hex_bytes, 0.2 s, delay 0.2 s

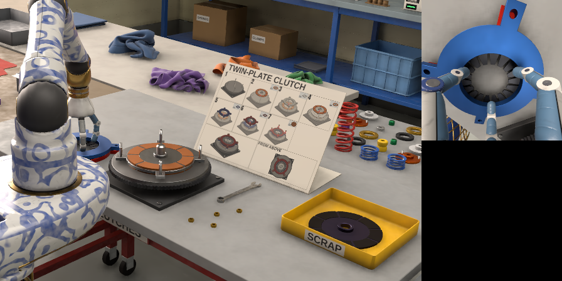R -353 791 1892, 2 100 -1, 98 -2 -21, 87, tips 0 -53 147, 45 24 147, -44 25 147. Base. Camera 822, 2 37 93, 100 -6 0

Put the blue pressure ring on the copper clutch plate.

8058017AF800800800000800800800800800800800800800800800800
